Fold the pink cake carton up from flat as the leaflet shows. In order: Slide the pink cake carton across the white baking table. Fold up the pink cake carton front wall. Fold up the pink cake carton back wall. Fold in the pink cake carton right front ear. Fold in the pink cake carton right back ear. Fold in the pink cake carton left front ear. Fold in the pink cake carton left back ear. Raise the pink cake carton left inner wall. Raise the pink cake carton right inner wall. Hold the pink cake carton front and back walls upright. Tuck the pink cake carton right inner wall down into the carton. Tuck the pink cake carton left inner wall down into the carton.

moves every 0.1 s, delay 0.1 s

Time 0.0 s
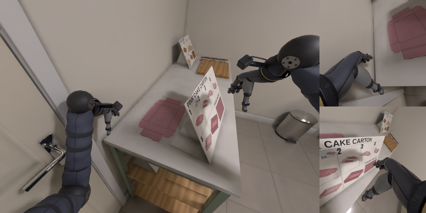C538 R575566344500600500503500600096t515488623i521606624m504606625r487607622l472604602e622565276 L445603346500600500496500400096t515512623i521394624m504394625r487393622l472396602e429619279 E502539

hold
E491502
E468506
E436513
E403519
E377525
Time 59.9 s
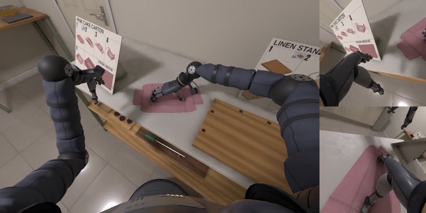C553 R511627354498600501400498495096t515463605i521630607m504630608r487631604l469625583e594561309 L432596343500600500507500400096t515512623i521394624m504394625r487393622l472396602e423613275 E496553

R488506480499494500500
R488506478499494500500t502502501
R488506477499494501500t503502501
R489506478499494501500e498501501
R491506483499495500500t504502502i501500501
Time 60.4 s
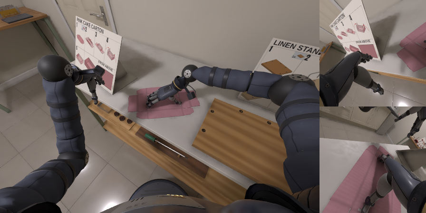C553 R505627345498600501401498485096t513463605i520630607m503631607r487631604l469625583e594561309 L432596343500600500507500400096t515512623i521394624m504394625r487393622l472396602e423613275 E496553

R493506488499497500500m501499502
R496506492
Rt503502502
Ri501499500
hold
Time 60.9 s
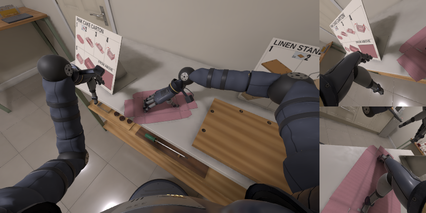C553 R502627340498600501402498481096t514463605i521630607m503631608r487631604l469625583e593560310 L432596343500600500507500400096t515512623i521394624m504394625r487393622l472396602e423613275 E496553

R500505497t504502501m502499501
R500501497
R500493498
R501480499
R500469500t500499500
R500469500t498498500m499501499
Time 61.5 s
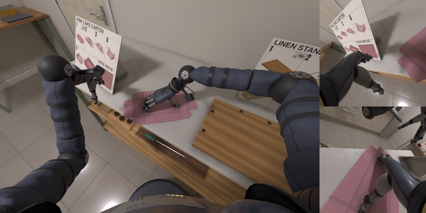C553 R502623339498600500402498481096t517465607i522629607m505630609r487631604l469625583e593558309 L432596343500600500507500400096t515512623i521394624m504394625r487393622l472396602e423613275 E496553

R500476500
R500487500
Re499495501
hold
hold
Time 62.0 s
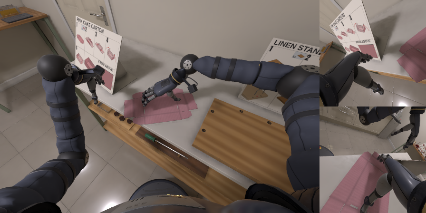C553 R502613339498600500402498481096t515463607i522629607m504631608r487631604l469625583e595553309 L432596343500600500507500400096t515512623i521394624m504394625r487393622l472396602e423613275 E496553

hold
Li499500500m500507500r500502500
Li497500500m500533494r500520501l501508504
Li495500500m501555473r501551487l503537506
Li495500500m502550457r502561457l507561486
Lm502526462r502540448l506552460
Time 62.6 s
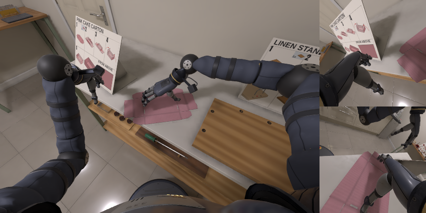C553 R502613339498600500402498481096t515463607i522629607m504631608r487631604l469625583e594553310 L432596343500600500507500400079t515512623i517395624m505442608r488434615l474422609e423613275 E496553

Lr502514464l504525456
Lm500502493r501501488l500503472
Lm500500494r500500498l500500492
Lr500499496l500499496
hold
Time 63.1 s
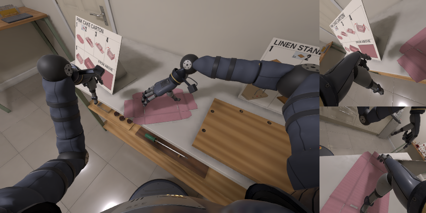C553 R502613339498600500402498481096t515463607i522629607m504631608r487631604l469625583e594553310 L432596343500600500507500400072t515512623i515395624m506456576r490460570l479462562e423613275 E496553

Rt500503503i498496504m500489505r500496502 Lr500500498
Rt500511510i496488511m500453506r499473510l501488512 Lr500500499
Rt501517513i495479515m501425485r500428499l505454522
Rt502518511i496480512m502432465r502420470l508423502
Rt502514507m499463463r504445453l508431465
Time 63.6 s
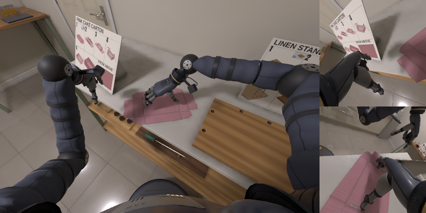C553 R502613339498600500402498481096t516477618i518614620m506566605r487575611l473593604e594553310 L432596343500600500507500400072t515512623i515395624m506456574r490459566l478461560e423613275 E496553

Rt500508504m500488479r502481465l505464458
Rt498504501m501497492l502492475
Rr500500496l500500492
Rr500500498l500500496
Rl500500498 Le488497498
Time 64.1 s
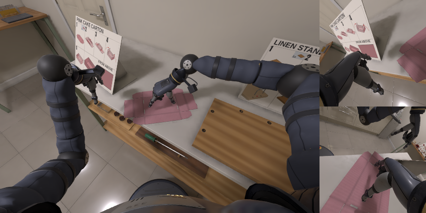C553 R502613339498600500402498481072t515488622i516605624m506544575r490540567l478539561e594553310 L432596343500600500507500400072t515512623i515395624m506456574r490459566l478461560e423613275 E496553

Le470492495
Rl501500499 L499499500e459486494
Le457482493
Le458479493
Le459476493
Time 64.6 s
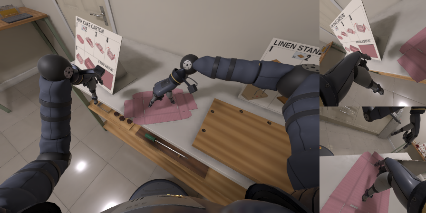C553 R502614339498600500402498481072t515488623i516605624m506544574r490540566l479539560e595553310 L432596343499600500507500400072t515512623i515395624m506456574r490459566l478461560e408608273 E496553

Le461473494
Le464470495
Le467468495
Le470466495
L501499500e473465495
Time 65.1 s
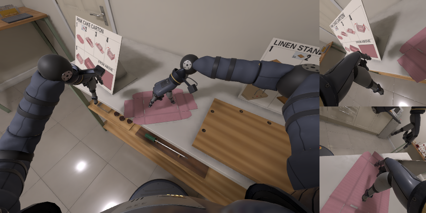C553 R502614339498600500402498481072t515488623i516605624m506544574r490540566l479539559e594553310 L432596343499600500507500400072t515512623i515395624m506456574r490459566l478461560e385589269 E496553

Le477465496
Le479465496
Le483466497
Le486468497
Le488469497
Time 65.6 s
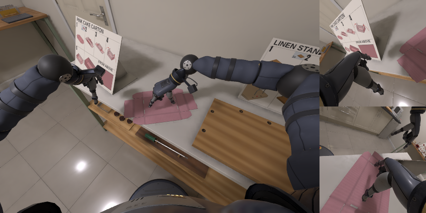C553 R502614339498600500402498481072t515488623i516605624m506544574r490540566l479539559e594553310 L432596343500600500507500400072t515512623i515395624m506456574r490459566l478461560e376574268 E496553

Le491471498
Le494481498
L500500500
hold
hold
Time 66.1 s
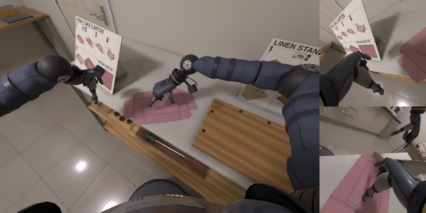C553 R502614339498600500402498481072t515488623i516605624m506544574r490540566l479539559e594553310 L432596343500600500507500400072t515512623i515395624m506456574r490459566l478461560e372562267 E496553

hold
hold
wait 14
R503500498500507500500t500511502i499487502 L511503500500508500500t500493502i500513502
R506501496501515501500t500516502i499483498 L522505500501516501500t500488501i500517498
R507501494501518501500i500485496 L527507500501519501500t500489501i500515496
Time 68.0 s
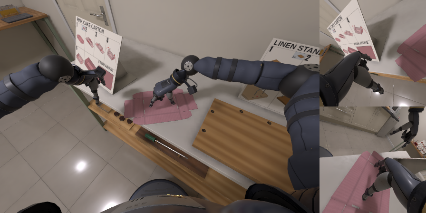C553 R503614339498600500401498488062t515493624i515597625m506544574r490540566l479539559e596553309 L435597343500600500499500400064t515509624i515403625m506456574r490459566l478461560e373563267 E496553

R507501494500518501500i500488486 L528506500500519500500t500490499
R506501494500518501500i501489485 L527506501500519500500t500491494i500503495
R506501494501517500500t500499497i501490489e511488493 L526507501501519500500t500495496
R506501494501517500500t501504493i501497496e509487494 L525507500501519500500t500496496i500501500
R506501495500518501500t501510485i501498499e508491494 L526506500501519500500t500501500i500499500
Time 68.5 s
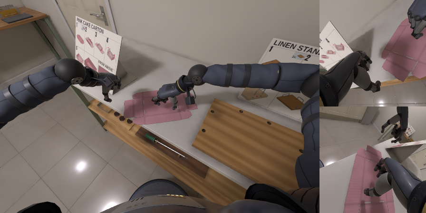C553 R506615336497600503402497521040t515505624i516576608m506544574r490540566l479539559e603548304 L450601343499600501464501407043t515493620i515415618m506456574r490459566l478461560e376566272 E496553

R506501494500518501500t500511484i500498500 L527507500501518501500t500499497e510504513
R506501494500518501500t500510489 L527507501500518501500t499499497i500500499e511503514
R506501495500518501500t499500502i500496499 L526505501500519500500e511502513
R506502495500518500500t500506502i502491497m500500497r500500498l500501498 L526507500500519500500t500500499e512504513
R506501495500518500500t500502497i500500499m500500499r501500500l500501500 L526506501501519500500
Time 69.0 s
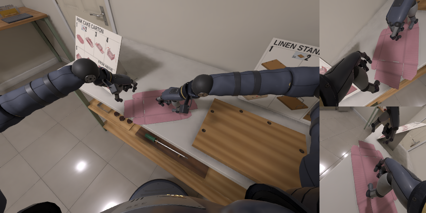C553 R510615333497600504415495552026t516517611i517572607m506544574r490540566l479539559e607547301 L464604344498600502434501425041t515491617i515415618m506456574r490459566l478461560e382567279 E496553

R506500494501518501500t501508494i501497499m500500499r500500499l500500499 L526506501501519500500
R506501494501518501500t501512493i501492497m500500497r500500497l500500497 L526507500500519500500
R506501495500518500500t500499499i499504501m500500501r500500501l500500501 L527507500500519500500
R506501495500518500500r500500502 L527506501501518500500
R505501495500518501500r500500502l500500502 L526506501501518500500
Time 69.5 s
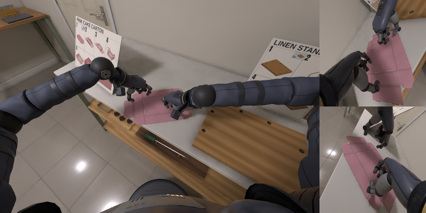C553 R513615330497600506440494579019t516523605i517571607m506543573r490540565l479539559e609554300 L480608344499600504410501456041t515492617i515415618m506456574r490459566l478461560e393570289 E496553

R505501494500518501500t500497501m500500501r500500501 L526507500501519501500
R506501494501518500500 L525507500501518501500
R506501495501518500500e492506506 L520505500500515500500
R505501495501517500500e491505507 L514503500500510500500
R504501496500513500500e492505505 L507501500500505500500
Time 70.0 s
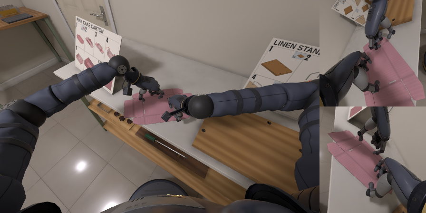C553 R516616327497600508466492594023t516521606i516574607m506543574r490540566l478539559e607557301 L491611344499600505402500482041t515492617i515415618m506456574r490459566l478461560e402572295 E496553

R503501496500509500500e493502504
R502500498500505500500e497501502
hold
hold
hold
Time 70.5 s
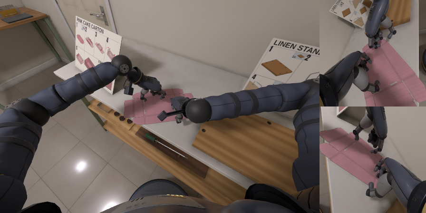C553 R517616326498600508478492597023t516521606i516574607m506543574r490540566l478539559e604559303 L492611344499600505401500485041t515492617i515415618m506456574r490459566l478461560e404572296 E496553

R499506501 L499510500
R499512501 L499519500
R499515500 L499523500
R500515500 L500522500501500500500
R500514500 L500519500
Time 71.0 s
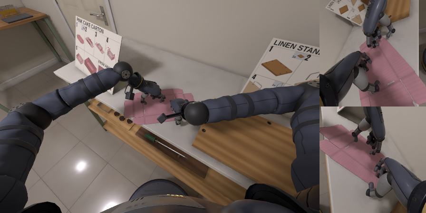C553 R517622327498600508478492597023t516521606i516574607m506543574r490540566l478539559e604562302 L492620344499600505401500485041t515492617i515415618m506456574r490459566l478461560e404577294 E496553

R499513501 L500517500e500504498
R499511501 L500519500
R500509501 L500522500
R501507502 L499524499
hold
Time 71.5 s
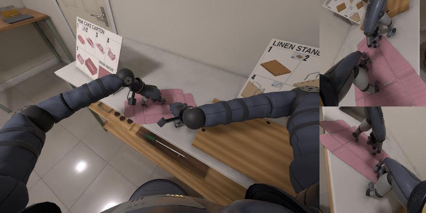C552 R517627328498600509477491597023t516521606i516574607m506543574r490540566l478539559e603566304 L492625346499600508401501484042t514492616i514415617m506456574r490459566l478461560e405578296 E496553

hold
Lt501499502
Li501500502
R500502507 Lt502499502
R499502511
R499502512t500499501 Lt502498502
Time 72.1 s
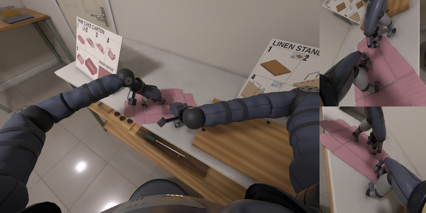C552 R517627328498600508478492597023t516521606i516574607m506543574r490540566l478539559e603566304 L492624346499600508401500484042t514493616i514415617m506456574r490459566l478461560e405578296 E496553

R500502511 Li501499502
R501498509503500500500e498495502
R501493508506500501500e501496500 Lt502497502
R500490508509500502500t500502499 Li502498502
R500488508510501502500t499503498
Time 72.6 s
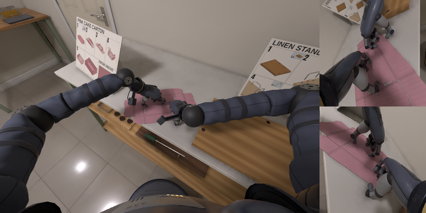C552 R516625331497599514477486596026t517517608i516574607m506543574r490540566l478539559e604565304 L492624346499600508401501484042t514493617i515416618m506456574r490459566l478461560e405578296 E496553

R499489510509501502500t499504498
R499490511508500502500t499505497 Lt503496502
R500493510t500506497
R500498509502500501500 Li502498502
Rt500506498 Lt503496502
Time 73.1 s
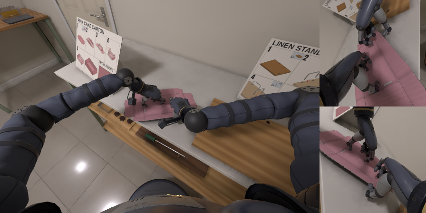C552 R516620332495596526478473594026t517518607i516574607m506543574r490540566l478539559e604565303 L492624347499600508401501484042t515492617i515415618m506456574r490459566l478461560e404578296 E496553

Li502497502
Lt503495501
Rt501505499
R499500511501501500500
R499496515503501501500t501505499
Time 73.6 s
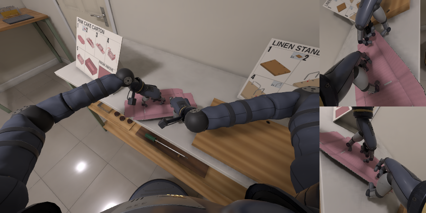C552 R516619332494596526478473594024t516520606i516574607m506543574r490540566l478539559e604565303 L492624347499600508401501484041t515492617i515415618m506456574r490459566l478461560e404578296 E496553

R498495519503500501500
R498497523501500500500t501505499
R497501526498500499500t501504500e496493505
R497505527495500499500e494491506
R498509525494500499500t501500502e495494505 Li502498501
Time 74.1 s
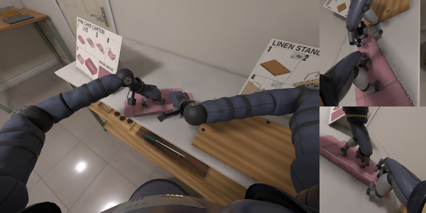C552 R515615340494596528478472593018t516525604i516574607m506543574r490540566l478539559e603561305 L492624347500600508401501484041t515492617i515415618m506456574r490459566l478461560e404578296 E496553

R498512522493500499500t502497502e493497505
R498513518493500499500t502495503 Lt502495501i501498501
R499511516494500499500t501495502
R500506509496500499500t500496502
R501500501
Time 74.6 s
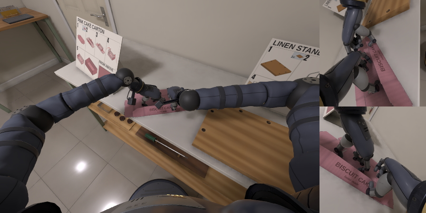C552 R514619348497599517478483596022t518522606i516574607m506543574r490540566l478539559e600560307 L492624346499600508401501484041t515491617i516414618m506456574r490459566l478461560e404578296 E496553

R502497494t499498501
R503495491501500501500
R503496489502500501500 Li500499501
R503499487
R503497488499500500500
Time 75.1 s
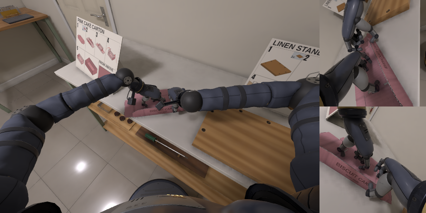C552 R515617342496598518478482596025t517519607i516574607m506543574r490540566l478539559e602560306 L492624346499600508401501484041t515491617i515414618m506456574r490459566l478461560e404578296 E496553

R503493490497500499500t500501499e502492500
R501493503496496498500e504488500
R499497521495490498500t500501499e504487499 Lt502495501
R498501533493485498500e504486499
R498502537493484497500e500485502
